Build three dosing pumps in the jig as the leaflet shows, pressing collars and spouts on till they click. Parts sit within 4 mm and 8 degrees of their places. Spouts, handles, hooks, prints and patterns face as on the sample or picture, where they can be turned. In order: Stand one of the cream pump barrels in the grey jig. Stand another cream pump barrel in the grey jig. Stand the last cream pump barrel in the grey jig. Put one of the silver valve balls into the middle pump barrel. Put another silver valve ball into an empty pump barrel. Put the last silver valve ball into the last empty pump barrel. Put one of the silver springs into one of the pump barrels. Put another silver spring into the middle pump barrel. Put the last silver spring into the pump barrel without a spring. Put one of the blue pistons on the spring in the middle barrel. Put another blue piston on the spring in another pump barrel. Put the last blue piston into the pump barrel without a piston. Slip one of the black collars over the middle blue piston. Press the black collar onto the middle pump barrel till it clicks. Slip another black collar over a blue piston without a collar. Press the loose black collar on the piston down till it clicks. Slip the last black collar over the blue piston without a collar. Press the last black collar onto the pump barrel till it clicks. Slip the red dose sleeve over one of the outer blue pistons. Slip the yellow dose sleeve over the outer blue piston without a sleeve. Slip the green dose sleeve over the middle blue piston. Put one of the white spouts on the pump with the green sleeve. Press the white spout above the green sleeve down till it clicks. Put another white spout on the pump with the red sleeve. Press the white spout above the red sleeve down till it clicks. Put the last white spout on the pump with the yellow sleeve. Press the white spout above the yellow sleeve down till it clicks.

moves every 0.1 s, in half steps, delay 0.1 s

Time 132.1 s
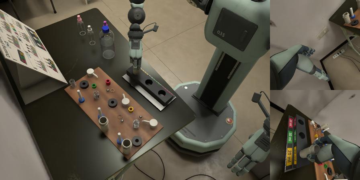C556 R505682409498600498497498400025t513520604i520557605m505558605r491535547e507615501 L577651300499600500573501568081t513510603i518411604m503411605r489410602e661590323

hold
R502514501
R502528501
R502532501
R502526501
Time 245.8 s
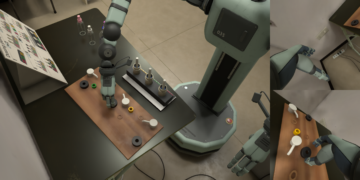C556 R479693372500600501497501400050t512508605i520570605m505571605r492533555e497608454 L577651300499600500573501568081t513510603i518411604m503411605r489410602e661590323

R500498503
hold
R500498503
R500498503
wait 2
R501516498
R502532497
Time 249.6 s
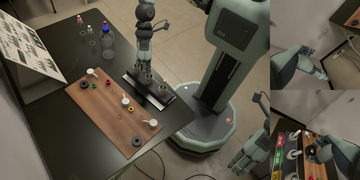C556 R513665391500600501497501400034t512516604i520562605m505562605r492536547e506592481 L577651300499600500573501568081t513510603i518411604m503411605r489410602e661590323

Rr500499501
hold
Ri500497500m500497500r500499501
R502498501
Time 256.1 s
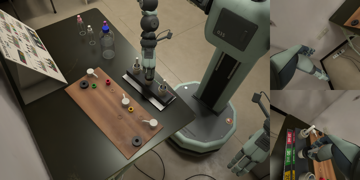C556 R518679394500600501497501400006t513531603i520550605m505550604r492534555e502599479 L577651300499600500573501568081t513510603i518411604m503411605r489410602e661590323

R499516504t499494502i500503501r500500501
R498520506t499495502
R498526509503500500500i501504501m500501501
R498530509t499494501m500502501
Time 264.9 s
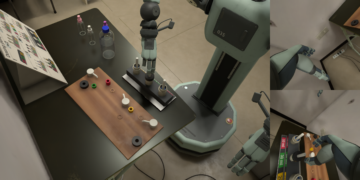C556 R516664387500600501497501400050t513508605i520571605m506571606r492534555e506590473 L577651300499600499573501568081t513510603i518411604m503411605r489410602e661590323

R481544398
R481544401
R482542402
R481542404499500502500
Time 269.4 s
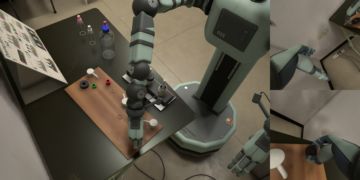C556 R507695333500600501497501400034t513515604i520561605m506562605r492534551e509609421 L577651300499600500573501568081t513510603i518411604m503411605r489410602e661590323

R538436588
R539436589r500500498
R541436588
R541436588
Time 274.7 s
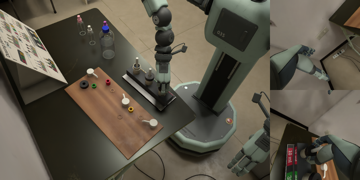C556 R532682380500600500497500400040t513512605i521564605m506565605r491536547e503594455 L577651300499600500573501568081t513510603i518411604m503411605r489410602e661590323

Rt500499500r501498506
R500498503
R500490503i499501500r500500504
R499484502
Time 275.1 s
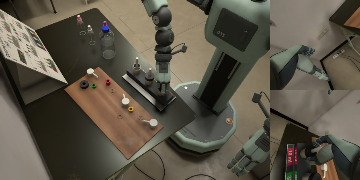C556 R532682380500600500497500400045t513510605i521568605m506568605r492534553e503593456 L577651300499600500573501568081t513510603i518411604m503411605r489410602e661590323

R500480500502500501500
R500482500
R502488501
Re496504502
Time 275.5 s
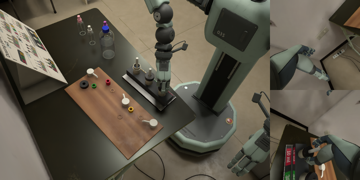C556 R531679379500600501497501400045t513510605i520568605m506568605r492534555e504591456 L577651300499600500573501568081t513510603i518411604m503411605r489410602e661590323

hold
hold
Rt500502500i500498500m500498500
Rt500505500i500495500m500495500
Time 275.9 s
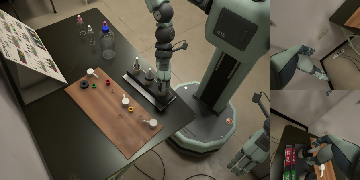C556 R531678379500600501497501400045t513510605i520568605m506568605r492534555e504592456 L577651300499600500573501568081t513510603i518411604m503411605r489410602e661590323

Rt500509500i500492500m500492500
Rt500511500i500490500m500490500
Rt500511500i500489500m500489500
Rt500504499i500497499m500498499
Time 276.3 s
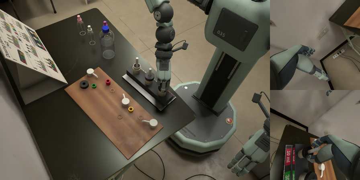C556 R531678379500600501497501400023t513521605i520557606m506557605r492534555e504592456 L577651300499600500573501568081t513510603i518411604m503411605r489410602e661590323

Rt501516495i499491497m499492497r500500498
Rt500501500i500498500m500498500r500499500
Rt500501500i500500501m500499500r500500501
Rt501512496i500495499m500494498r500500499
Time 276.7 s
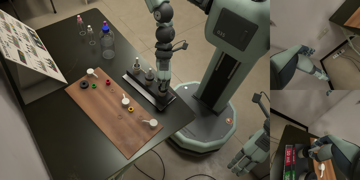C556 R531678379500600501497501400013t513527604i519553605m505553604r492533555e504592456 L577651300499600500573501568081t513510603i518411604m503411605r489410602e661590323

Rt503527487i498486494m499487494r500500497
Rt499496501i500501500m500502501r500500501
Rt500500501i500497500m500501501r500500501
Rt501508497i499493498m500497499r500501498
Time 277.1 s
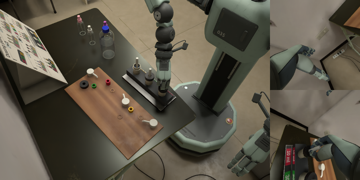C556 R531678379500600501497501400007t513531603i519551604m505551604r492534555e504592456 L577651300499600500573501568081t513510603i518411604m503411605r489410602e661590323

Ri499494498r500500497
R500504503501500498500t500504499i500497500m500498500
R500510503t500501500i500498500m500500501r500500498
R501516506t500499501i500499500r500500498
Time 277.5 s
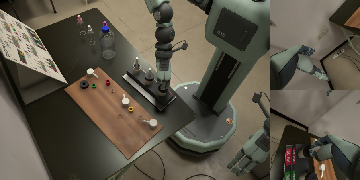C556 R532679380501600501497501400004t513533603i520550605m505550604r492534552e503592456 L577651300499600500573501568081t513510603i518411604m503411605r489410602e661590323

R499520507502500501500t500499501m500501501
R498522506t500496502i500502501m500502501r500501499
R497526508t500496501r500501501
R497528508r500500503
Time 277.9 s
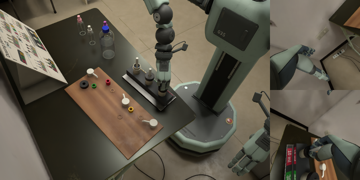C556 R532680380500600500497500400006t513531603i519548604m505550604r492535550e503593456 L577651300499600499573501568081t513510603i518411604m503411605r489410602e661590323

R497532508
hold
R495532509
Rr500500502
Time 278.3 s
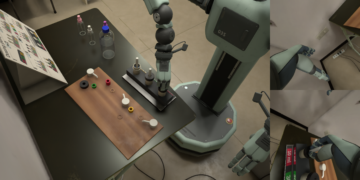C556 R532680380500600500497500400006t513530603i519548604m505550604r492534553e503593456 L577651300499600500573501568081t513510603i518411604m503411605r489410602e661590323

hold
R495530509
R497520508
R498508506
R500498503
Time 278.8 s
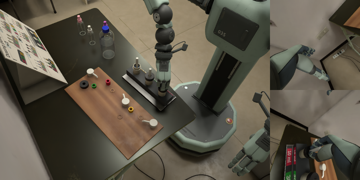C556 R532680380500600501497501400006t513530603i519548604m505550604r492534555e503593456 L577651300499600500573501568081t513510603i518411604m503411605r489410602e661590323

R500488503
R500488503
Rt500498500i500502500m500501500r500500501
hold
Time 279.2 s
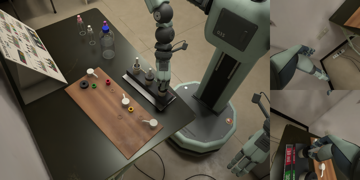C556 R531679380500600502497502400011t513527604i520551606m505552605r492534555e504591456 L577651300499600500573501568081t513510603i518411604m503411605r489410602e661590323

hold
Rt500498500i500502500m500502500
Rt500495500i500505500m500505500
Rt500492500i500509500m500508500
Rt500490500i500511500m500510500
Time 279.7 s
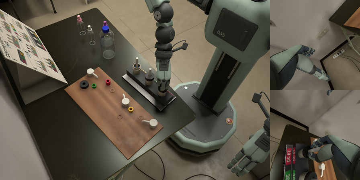C556 R531678380500600502497502400019t512523604i520555605m505555605r492534556e504591456 L577651300499600500573501568081t513510603i518411604m503411605r489410602e661590323

Rt500489500i500511500m500511500
Rt500491500i500509500m500509500
hold
hold
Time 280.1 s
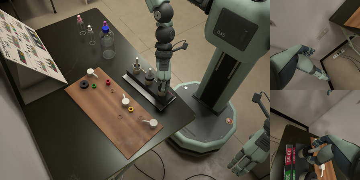C556 R531679380500600502497502400043t512512604i520568605m505568605r492534556e504591456 L577651300499600500573501568081t513510603i518411604m503411605r489410602e661590323

hold
hold
R502500501
R502506501
R500514500
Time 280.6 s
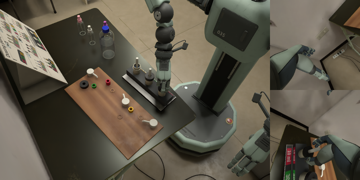C556 R532679380500600502497502400046t512510604i520569605m505569605r492534556e504591456 L577651300499600500573501568081t513510603i518411604m503411605r489410602e661590323

R500518500
R502518501
R500510503
hold
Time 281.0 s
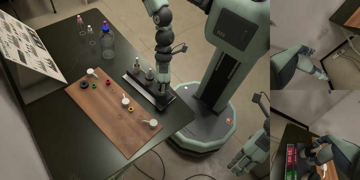C556 R532682379500600502497502400046t512510604i520569605m505569605r492534556e503593454 L577651300499600500573501568081t513510603i518411604m503411605r489410602e661590323

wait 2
Rt500504500i500497500m500497500
Rt500506500i500495500m500495500
hold
Rt500504500i500495500m500495500
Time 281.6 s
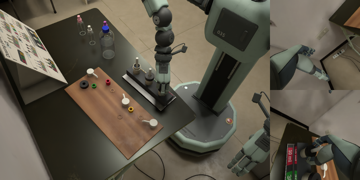C556 R531682380500600502497502400041t512513604i520567605m505567605r492534556e503593454 L577651300499600500573501568081t513510603i518411604m503411605r489410602e661590323

Rt500503500i500495500m500495500
Rt501500500i500499500m500499500
Rt501505499i500499499m500499499r500500499
Rt501509499i500498499m500498499r500500497
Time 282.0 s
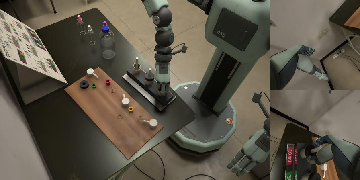C556 R531682379500600502497502400036t513514604i520563606m505563605r492534556e503593454 L577651300499600500573501568081t513510603i518411604m503411605r489410602e661590323

R502496501t500508499
R502488501t500508499i500496500m500496499
R502486501i500495500m500495499r500500498
R500490503r500500498
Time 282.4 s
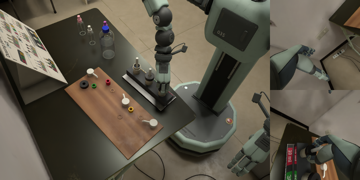C556 R531681379500600502497502400034t513517604i520563605m505563605r492534553e504592455 L577651300499600500573501568081t513510603i518411604m503411605r489410602e661590323

Rr500500498
hold
Ri499496499r500500498
hold
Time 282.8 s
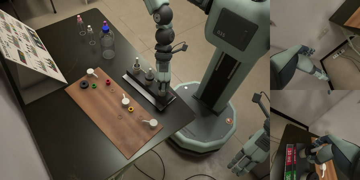C556 R531680380500600502497502400034t513516604i520562606m505563605r492534551e504592455 L577651300499600500573501568081t513510603i518411604m503411605r489410602e661590323

R502504501
R502512501t500508499r500501498
R500514503
hold
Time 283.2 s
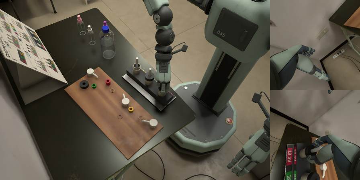C556 R532682379500600502497502400034t513516604i520562605m505563605r492535548e503593454 L577651300499600500573501568081t513510603i518411604m503411605r489410602e661590323

hold
Rr500501499
hold
Rt500504500i500498500m500498500
Rt500499500i500499500m500499500r500499501
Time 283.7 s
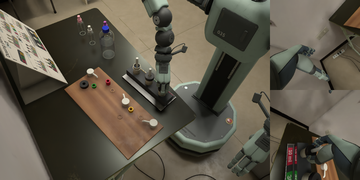C556 R531683380500600502497502400034t513516604i520562605m505563605r492536547e503593454 L577651300499600500573501568081t513510603i518411604m503411605r489410602e661590323

Ri500501500m500501500
hold
Rt500499500i500502500m500502500
hold
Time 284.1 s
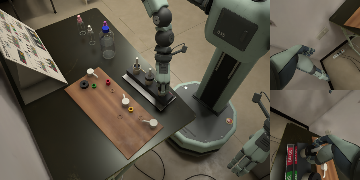C556 R531683380500600502497502400037t513514604i520564605m505564605r492535548e503593454 L577651300499600500573501568081t513510603i518411604m503411605r489410602e661590323

Rt500495500i500505500m500505500
Rt500494500i500506500m500506500r500499503
Rr500499505
hold
Rr500500504
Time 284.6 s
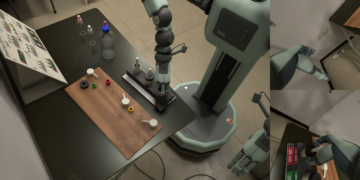C556 R531683380500600502497502400048t513509604i520570605m505570605r492534551e503593454 L577651300499600500573501568081t513510603i518411604m503411605r489410602e661590323

Rr500500503
R502490501
R502474501
R502456501r500500501e508482519
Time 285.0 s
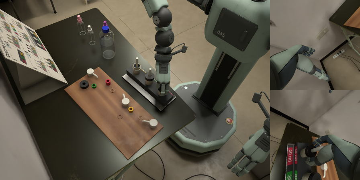C556 R532681379500600502497502400050t513508604i520570605m505571605r492534555e504592455 L577651300499600500573501568081t513510603i518411604m503411605r489410602e661590323

R500444503
R499434504
R498424503500498500500
R474438507
